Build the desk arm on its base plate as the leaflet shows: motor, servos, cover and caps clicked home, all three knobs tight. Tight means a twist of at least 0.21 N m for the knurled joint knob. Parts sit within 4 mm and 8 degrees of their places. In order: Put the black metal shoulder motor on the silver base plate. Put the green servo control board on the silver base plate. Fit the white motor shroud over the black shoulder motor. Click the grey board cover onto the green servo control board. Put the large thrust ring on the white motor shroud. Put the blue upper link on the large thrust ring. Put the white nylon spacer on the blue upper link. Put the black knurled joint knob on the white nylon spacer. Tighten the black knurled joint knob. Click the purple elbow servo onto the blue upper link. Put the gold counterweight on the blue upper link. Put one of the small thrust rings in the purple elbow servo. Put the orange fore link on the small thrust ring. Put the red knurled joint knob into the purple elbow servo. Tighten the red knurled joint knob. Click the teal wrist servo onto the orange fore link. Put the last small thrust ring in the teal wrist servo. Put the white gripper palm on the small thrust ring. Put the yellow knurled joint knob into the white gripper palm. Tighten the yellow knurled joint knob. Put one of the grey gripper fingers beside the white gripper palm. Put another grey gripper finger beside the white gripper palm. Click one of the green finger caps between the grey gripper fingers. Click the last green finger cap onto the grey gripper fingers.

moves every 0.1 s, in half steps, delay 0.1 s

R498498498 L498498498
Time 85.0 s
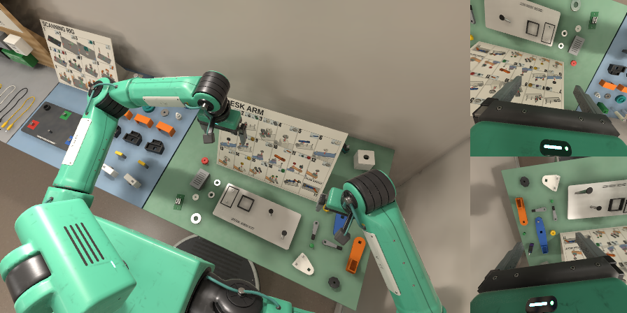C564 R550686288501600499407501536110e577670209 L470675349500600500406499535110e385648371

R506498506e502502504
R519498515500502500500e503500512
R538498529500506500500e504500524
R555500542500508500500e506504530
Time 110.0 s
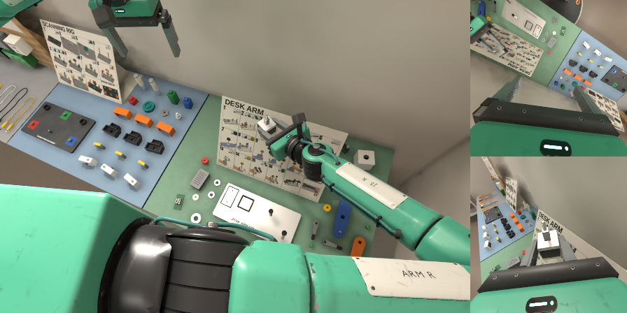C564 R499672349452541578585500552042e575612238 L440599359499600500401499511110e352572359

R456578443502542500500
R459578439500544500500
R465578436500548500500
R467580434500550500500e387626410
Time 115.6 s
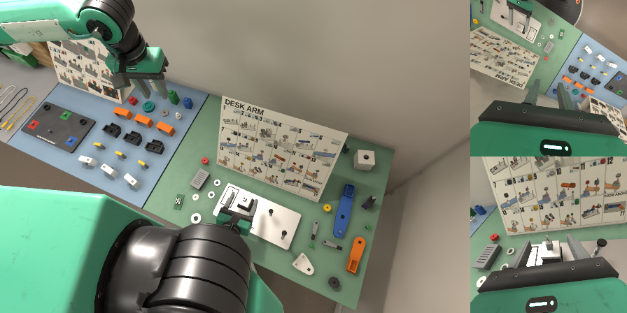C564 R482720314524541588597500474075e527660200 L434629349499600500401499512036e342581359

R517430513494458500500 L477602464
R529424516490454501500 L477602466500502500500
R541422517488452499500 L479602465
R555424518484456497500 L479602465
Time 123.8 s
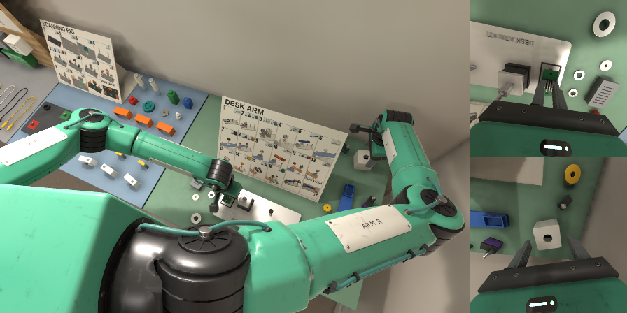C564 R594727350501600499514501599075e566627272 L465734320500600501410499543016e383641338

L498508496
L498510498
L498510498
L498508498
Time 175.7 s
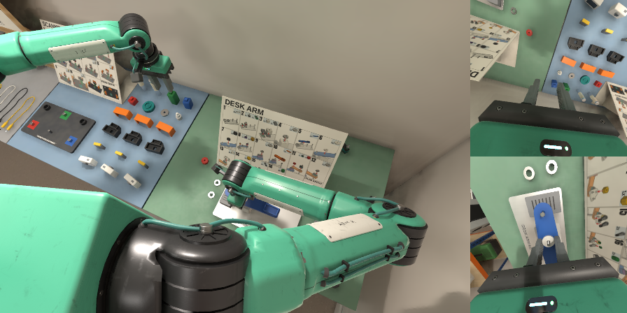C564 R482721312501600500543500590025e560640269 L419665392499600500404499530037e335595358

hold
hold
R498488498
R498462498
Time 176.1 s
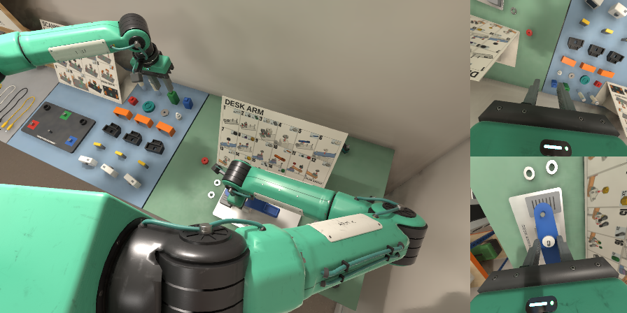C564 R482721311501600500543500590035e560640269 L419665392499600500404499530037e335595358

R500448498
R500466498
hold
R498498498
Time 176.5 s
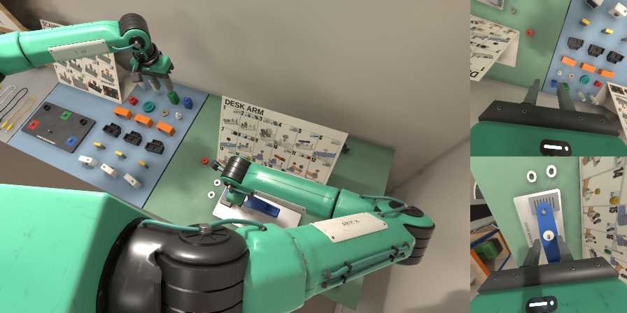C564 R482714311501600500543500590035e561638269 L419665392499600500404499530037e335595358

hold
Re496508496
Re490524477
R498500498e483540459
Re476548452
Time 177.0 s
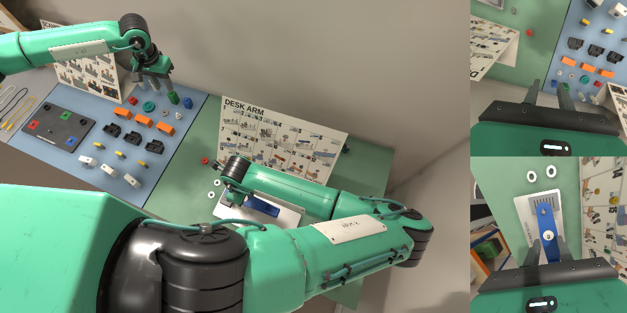C564 R482714312500600500543500590035e560642264 L419665392499600500404499530037e335595358

Re472548450
R498498498e468550448
Re462550449
Re458552449
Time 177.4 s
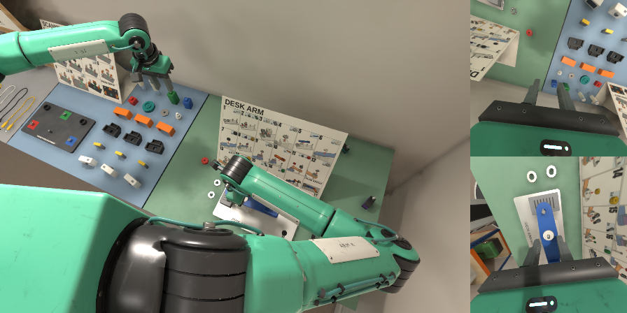C564 R482714312500600500543500590035e553652253 L419665392499600500404499530037e335595358

R498498500e452552447
Re444552448
R498500498502500498500e438552448
R498500498e434552449
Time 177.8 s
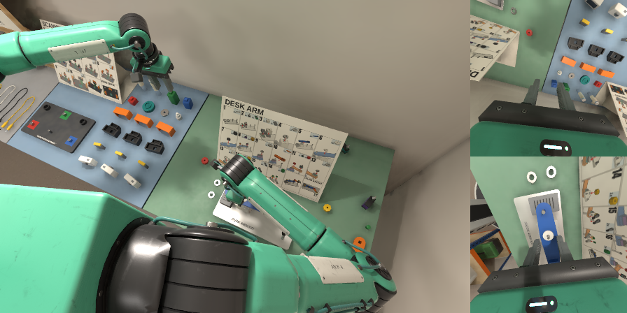C564 R482714312500600500543500590035e542662241 L419665392499600500404499530037e335595358

Re426550451
Re423546455
Re442532470
hold
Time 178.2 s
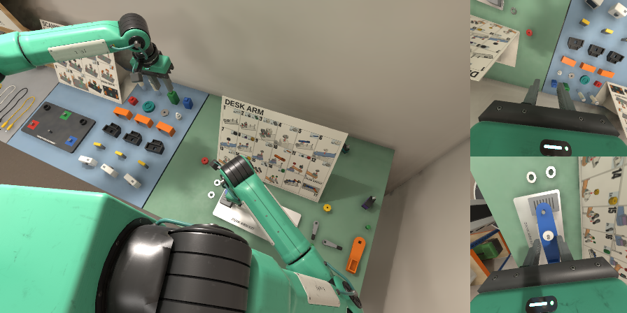C564 R482714311501600500543500590035e528671232 L419665392499600500404499530037e335595358

hold
hold
R515496491500506500516e522488498
R535490481500516500500e549470490
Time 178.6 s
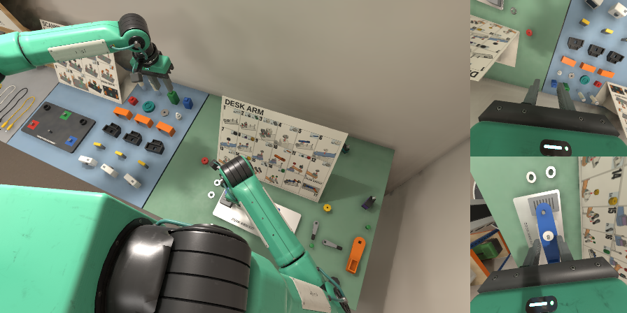C564 R482714312501600500544500590035e529670232 L419665392499600500404499530037e335595358

R556486470500526500500e564454475
R571482461500534500500e555450452
R585480454500540500500e541450431
R589478449500544500500e530450422
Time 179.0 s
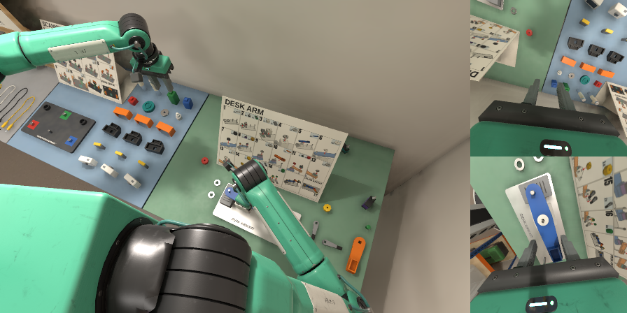C564 R495711305501600500561500579051e540660222 L419665392499600500404499530037e335595358

R588478443500546500500e524446418
R586480442500546500500e514446415
R586486438500546498500e500448414
R581494434500546498500e486454415
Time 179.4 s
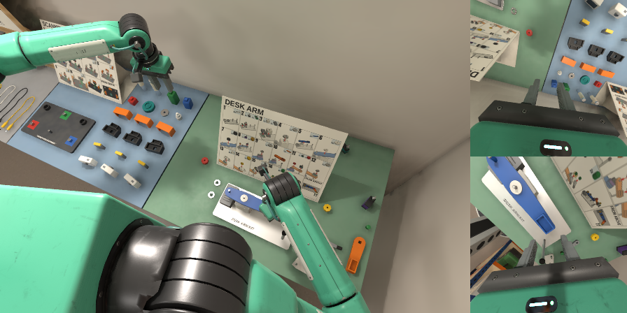C564 R514707294500600500584500555051e543648203 L419665392499600500404499530037e335595358

R573510433500546498500e472464418
R569526429500544500500e458474423
R563542427500542500500
R557552428500540498500
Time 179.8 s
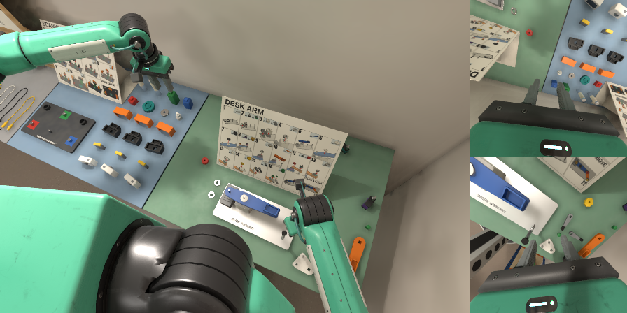C564 R530710279500600500597500525051e535642186 L419665392499600500404499530037e335595358

R553556428500540498500
R551558424500540498500
R548558422500538498500
R546556422500538500500
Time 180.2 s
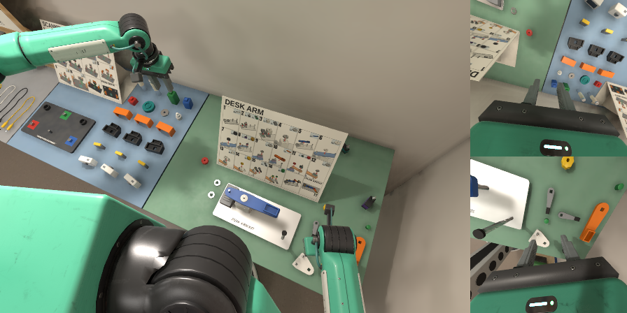C564 R541723264500600500600500496051e524640176 L419665392499600500404499530037e335595358

R543552427500536500500
R537548431500534498500
R528538446500526498500
R519526461500518498500
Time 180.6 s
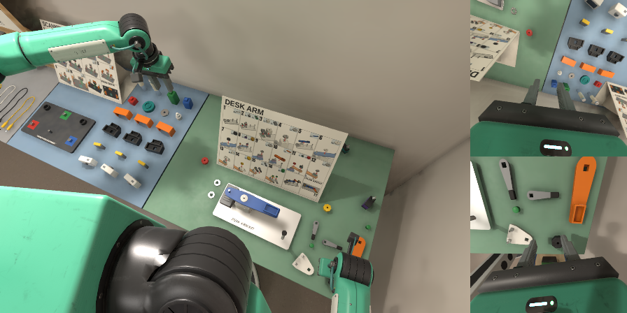C564 R550734249500600499596500471051e516641171 L419665392499600500404499530037e335595358

R509512479
R501502492500502500500
hold
hold
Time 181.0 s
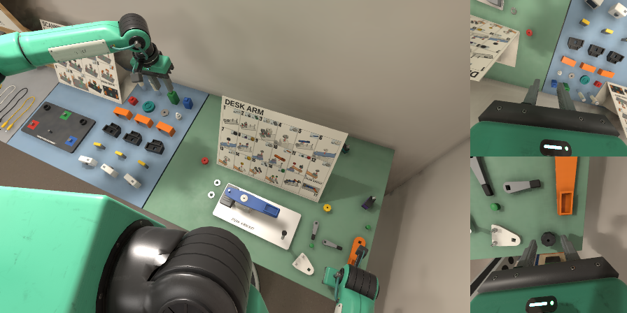C564 R552736245500600499594500466051e514641171 L419665392499600500404499530037e335595358

R496512496
R494526494500502500500
R496528494
R498522498
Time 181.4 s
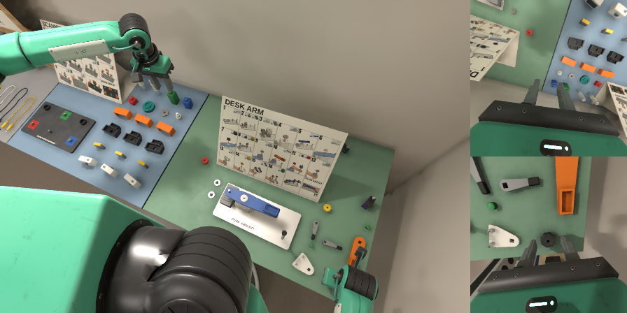C564 R551740245500600499594500465051e514643172 L419665392499600500404499530037e335595358

R498512498
hold
hold
R498498498500500498460
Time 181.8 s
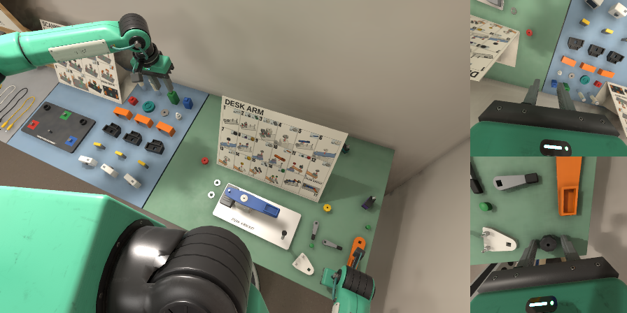C564 R551742245500600499594500465051e513643173 L419665392499600500404499530037e335595358

R498498498500500498460
R498498500500500500460
R498498500500500500490
R498498498500500500490
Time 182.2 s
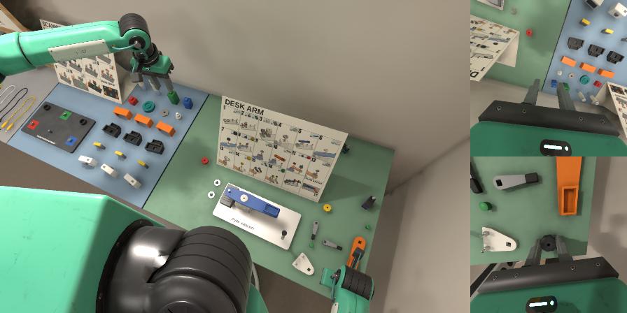C564 R551742245500600499594499465030e513644173 L419665392499600500404499530037e335595358

R498498498500500500490
hold
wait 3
R496488502500498500500
R493476509500494500500
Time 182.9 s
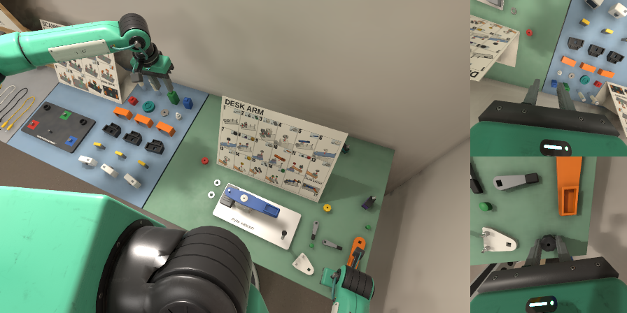C564 R551742245500600499594499466030e514643173 L419665392499600500404499530037e335595358

R486462523500484500500e512490499
R475454540500472500500
R464448559500458500500
R455448573500448500500
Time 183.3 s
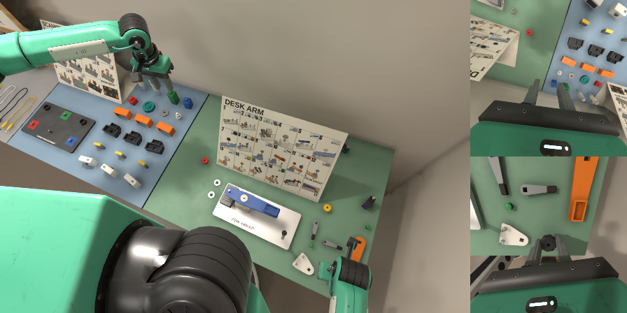C564 R547733253501600499599499484030e519641173 L419665392499600500404499529037e335595358

R450446582500442500500
R444448584500440500500
R440446583500438502500
R438446579500438502500
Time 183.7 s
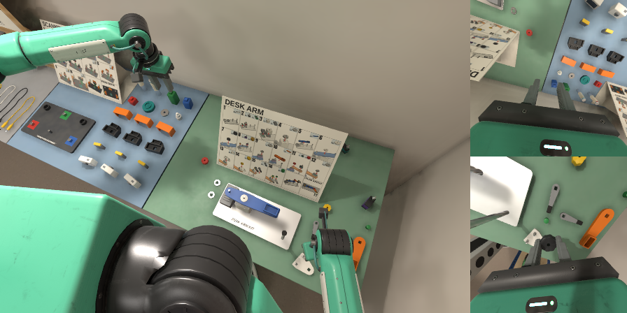C564 R536722271501600499596499527030e534639183 L419665392499600500404499530037e335595358

R433450577500436502500e568510575
R429458575500436500500
R423468572500434500500
R417476570500432500500
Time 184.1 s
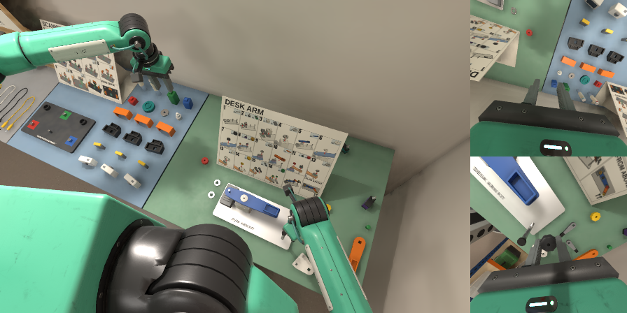C564 R521714287502600499574499568030e547642200 L419665392499600500404499530037e335595358

R413486567500432502500e524542603
R408494563500432502500e501554602
R402498559500432502500e487560599
R400500555500432502500e477560600
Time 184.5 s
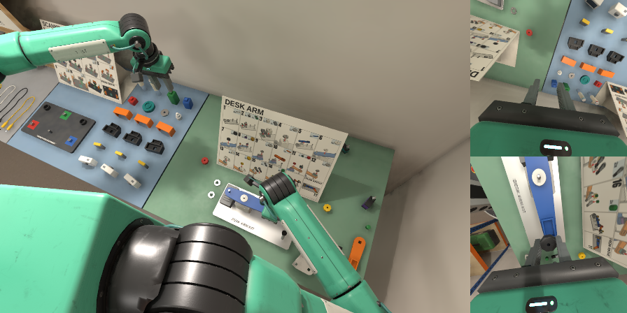C564 R503712301502600499532500595030e549652221 L419665392499600500404499530037e335595358

R403504549500436502500e469556593
R413506542500444502500e466548583
R432506531500456500500e471536564
R451506522500468500500
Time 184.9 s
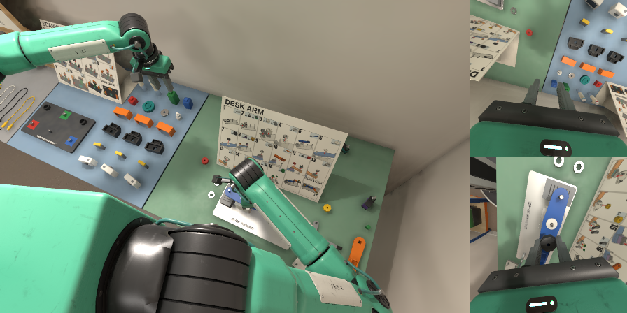C564 R485714310502600499491501600030e542662238 L419665392499600500404499530037e335595358

R473502510500484502500
hold
R498498498502500500500
hold
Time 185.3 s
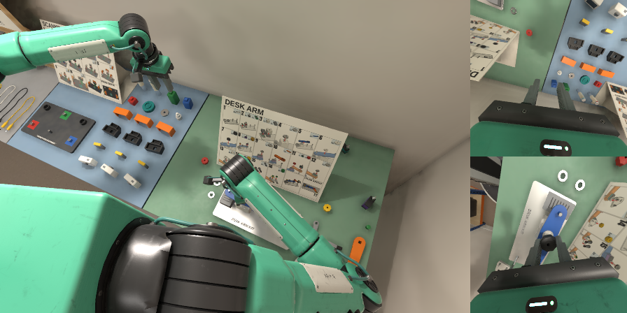C564 R482714312501600500484500599030e541663241 L419665392499600500404499530037e335595358

hold
R500500498
hold
R500500496
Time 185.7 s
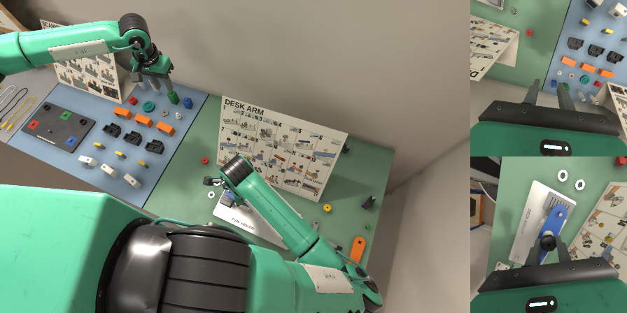C564 R482714312501600500484500599030e541663241 L419665392499600500404499529037e335595358

R498502496
R498506498
R498508498
R500506498
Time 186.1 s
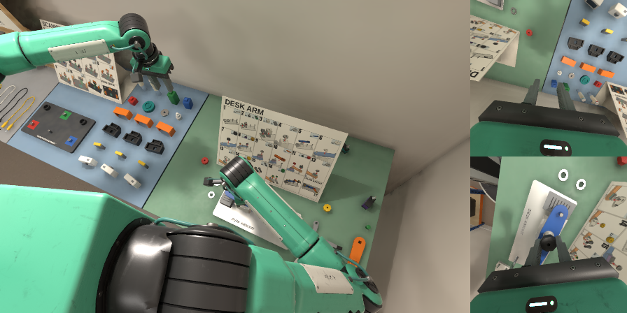C564 R482716312501600500484500599030e541663240 L419665392499600500404499530037e335595358

R498506498
R498508498
R498508498
R500508498
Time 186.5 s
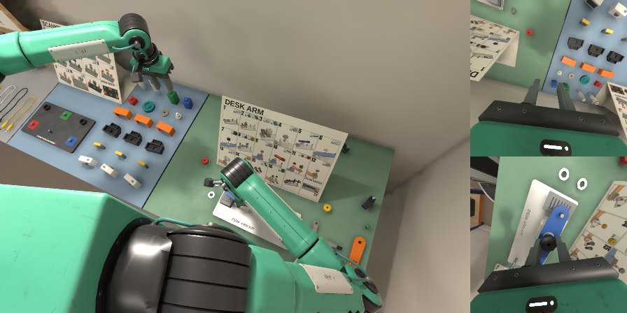C564 R482718311501600500484500599030e541664240 L419665392499600500404499530037e335595358

R500508498
R498508498
R498506498
hold
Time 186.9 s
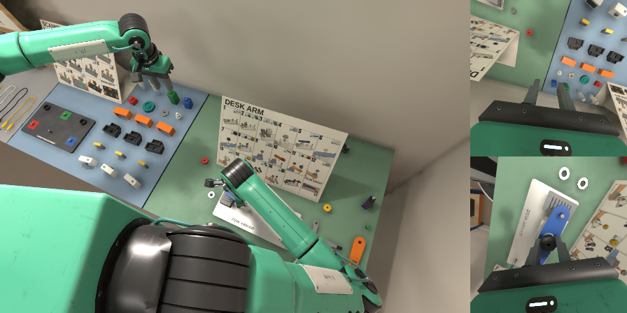C564 R482718312501600500484500599030e541664240 L419665392499600500404499530037e335595358

hold
R498506498500544498500
R498506498500590500500e473518484
R498506498502610500500e485510491
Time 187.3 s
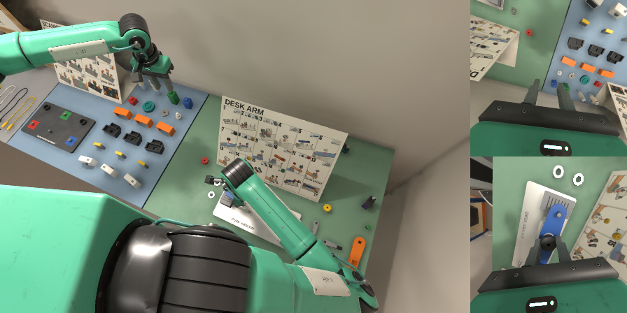C564 R482719311501600500514500599030e538666238 L419665392499600500404499530037e335595358

R498506498502612500500e498502502
R498506498502614500500e498502504
R498506498502614500500e498502502
R498506500502614500500e498500502
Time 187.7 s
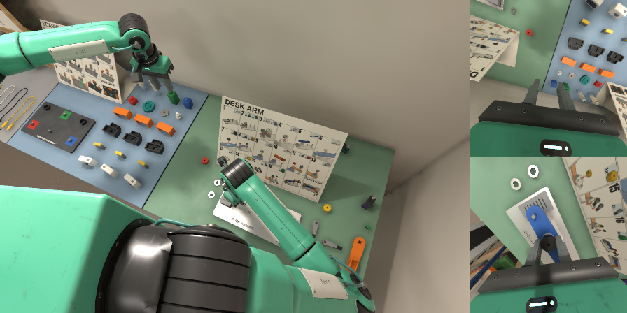C564 R482719311501600500581499558030e538666238 L419665392499600500404499530037e335595358

R500506500502614500500e498500504
R500506500502612500500e494504498
R500506500502614500500e490508497
R500506500502614498500e492504499
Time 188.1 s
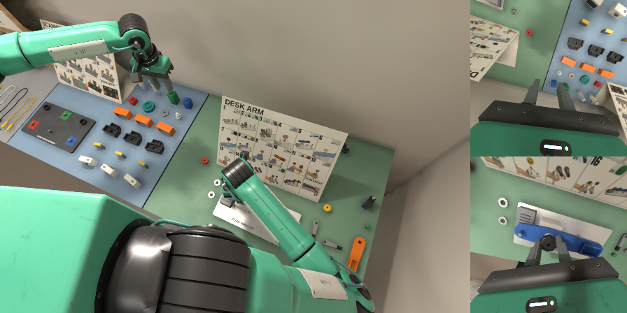C564 R482719311501600500598499481030e537666238 L419665392499600500404499530037e335595358

R500506500502614498500e496502502
R500506500502614500500e498500502
R500506500502614500500e498502502
R500506500502612498500e498502502
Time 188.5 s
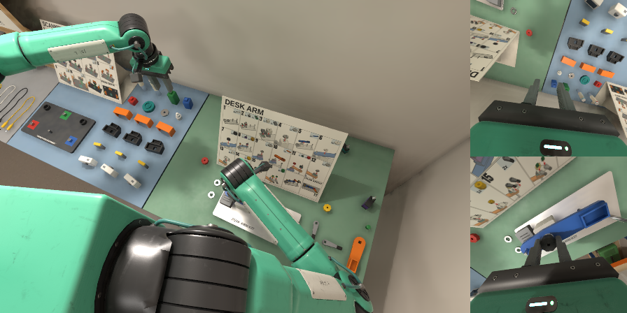C564 R481719311501600500553499415030e537666238 L419665392499600500404499530037e335595358

R500506500502614498500e498502502
R500504500502614500500e477514486
R500504500502614500500
R500504500502614498500
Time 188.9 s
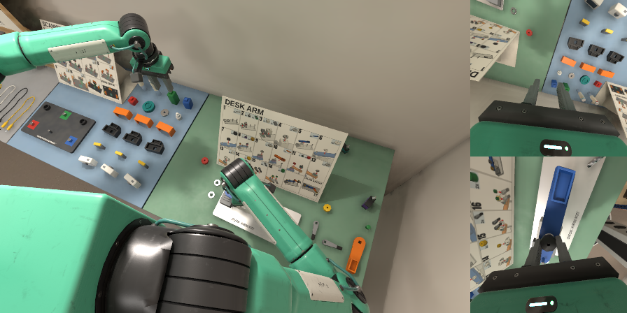C564 R481719311501600499475500403030e532669234 L419665392499600500404499530037e335595358

R502504500502606498514
R502504498502568498500
R500504498502528498500
hold
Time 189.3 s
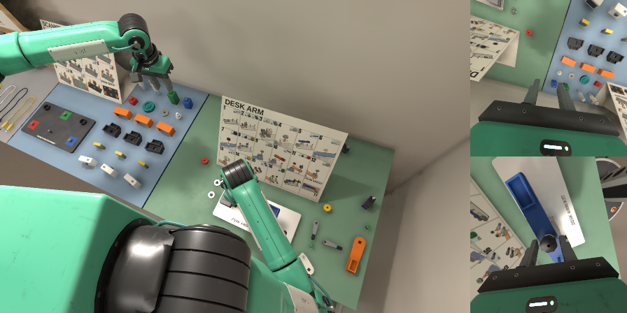C564 R482719311502600500432501427044e520674228 L419665392499600500404499530037e335595358

R500498500502494500500
R500498498500456500500
R498498498500416500500
R500500498498396500500
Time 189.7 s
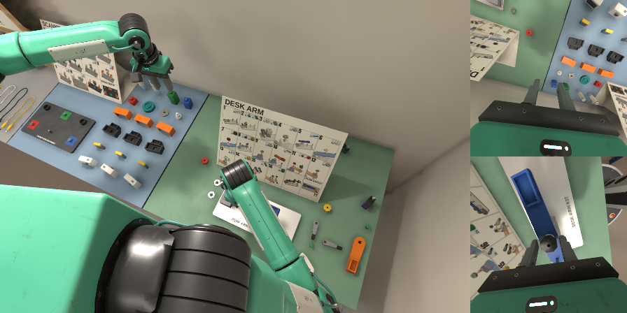C564 R481719312502600500456501410044e527671231 L419665392499600500404499530037e335595358

R500500498498392500500
R500498498498392500500
R498498496500392500500
R498498496500392500500
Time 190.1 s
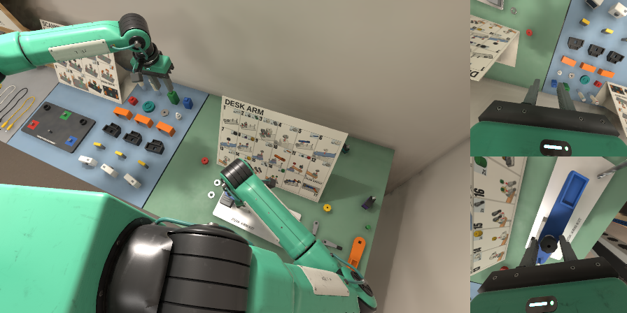C564 R482720312502600500532499405044e542663241 L419665392499600500404499530037e335595358

R498498496498392500500
R500498498498394500500
R500498498498392502500
R498498498498392502500
